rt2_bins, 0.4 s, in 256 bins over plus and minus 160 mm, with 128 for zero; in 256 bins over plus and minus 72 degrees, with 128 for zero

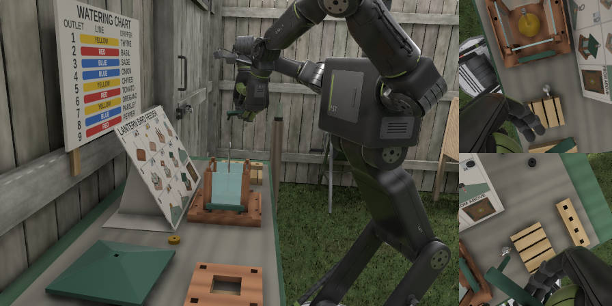R 340 -204 1098, -5 71 -70, 6 -70 -71, 9, tips 15 35 124, 23 59 125, 7 58 125, -10 43 56, -22 41 51. L 369 -160 1111, 8 -87 -48, 4 -48 88, 30, tips 14 -24 124, 24 -69 125, 6 -69 125, -10 -40 66, -21 -39 60. Base. Camera 722 936 1271, -27 -93 -26, -96 27 4

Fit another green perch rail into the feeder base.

0 128 128 128 128 128 128 255 128 128 128 128 128 128 128 128 128 128 128 128 128 128 128 128 104 113 133 131 125 176 128 128 128 128 128 128 128 128 128 128 128 128 128 128 128 128 128 128
